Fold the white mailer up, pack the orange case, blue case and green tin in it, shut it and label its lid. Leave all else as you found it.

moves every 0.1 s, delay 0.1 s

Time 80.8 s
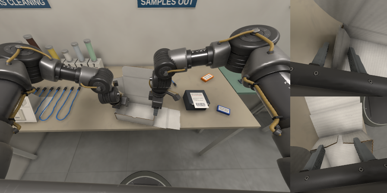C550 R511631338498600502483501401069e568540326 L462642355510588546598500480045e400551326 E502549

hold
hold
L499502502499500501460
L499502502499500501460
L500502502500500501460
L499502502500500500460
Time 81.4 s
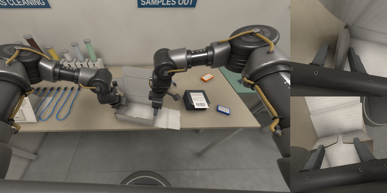C550 R511631338498600502483501401069e568540327 L461642355510588546598500480042e400552326 E502549

L495502503500499501471
hold
R500514501 L501506502
R499514501 L501510502
R497513501 L501514502
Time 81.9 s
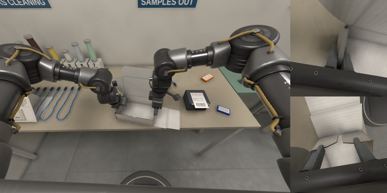C550 R511631338498600502483501401069e568540327 L461642356509588546598500481009e400552326 E502549

R495513502 L501518502
L501522502
L501524502
L501524502
R499513501
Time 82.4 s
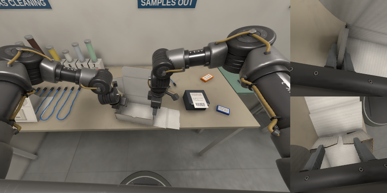C550 R510631339498600502483501402069e567540328 L461643357509588547598501481010e400553327 E502549

hold
hold
R497509502499500500477 L501510501
R495505502 L501503501
R494498503e492490499 L501501501
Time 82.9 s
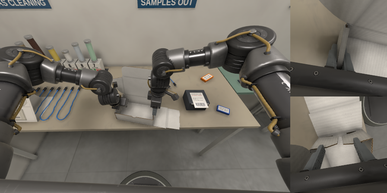C550 R510631339498600501483501402068e567540327 L461644356509588547598501481009e400553326 E502549

R496489502499498500500e491478497
R500476499500493500500
R506471497500486501500 L500501500
R513482495501474502500 L491501502
R519499493502463503500 L480501504
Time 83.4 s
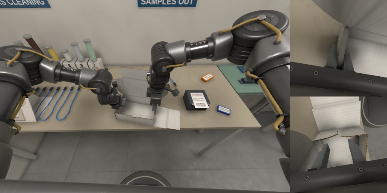C550 R509623338498600501492501400045e566531324 L461644355509588547598500481009e400553325 E502549

R521509492503456503500 L472501506
R521512492503455503500 L473501506
R522515493503455502500 L482503504
R524521494504455501500 L493506501
R525526496504455500500 L499509500
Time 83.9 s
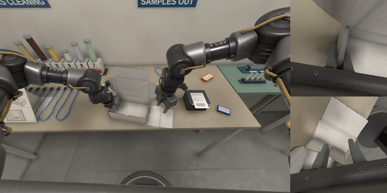C550 R519626334492600502558506419045e580530323 L451644357509588547598500480009e389553320 E502549

R525530497504455500500 L500511500e503503503
R521527499503461500500 L499512500
R517522500502470500500
R510514501501482500500
R503506502501493500500
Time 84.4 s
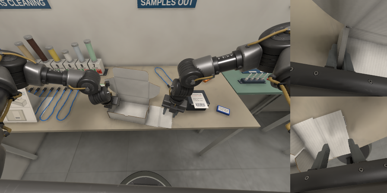C550 R530639333491600502596509474045e588537323 L450644358509588547598500481009e389553321 E502549

hold
hold
hold
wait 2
R499500502
hold
